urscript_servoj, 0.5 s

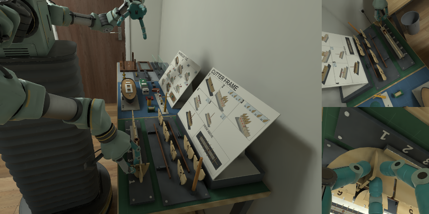R joints 58 92 -103 124 44 -48 -6, 333 -479 894, 42 -7 -90, 15 99 -1, 14, tips 0 -15 146, 13 8 146, -12 8 146. L joints 75 31 -45 91 -91 101 -165, 477 28 1272, -23 -83 -50, -96 28 -3, 142, tips 0 82 147, 71 -41 147, -71 -41 147. Torso joints 475. Base. Camera 249 -878 1367, 34 79 -51, 93 -36 7
servoj([1.0096, 1.6046, -1.7906, 2.1645, 0.7675, -0.8380, -0.1102]) # right
rq_move(230) # right
set_thumb([0.000, -0.015, 0.146]) # right
set_index([0.013, 0.008, 0.146]) # right
set_middle([-0.012, 0.008, 0.146]) # right
servoj([1.3079, 0.5350, -0.7906, 1.5944, -1.5905, 1.7665, -2.8790]) # left
rq_move(0) # left
set_thumb([0.000, 0.082, 0.147]) # left
set_index([0.071, -0.041, 0.147]) # left
set_middle([-0.071, -0.041, 0.147]) # left
set_torso([0.475])
set_base([0.000, 0.000, 0.0000])

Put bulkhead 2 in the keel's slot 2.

servoj([1.0471, 1.6467, -1.7254, 2.2216, 0.9092, -0.9306, -0.1411]) # right
rq_move(226) # right
set_thumb([0.000, -0.016, 0.146]) # right
set_index([0.014, 0.008, 0.146]) # right
set_middle([-0.013, 0.008, 0.146]) # right
set_base([0.000, 0.000, -0.0002])
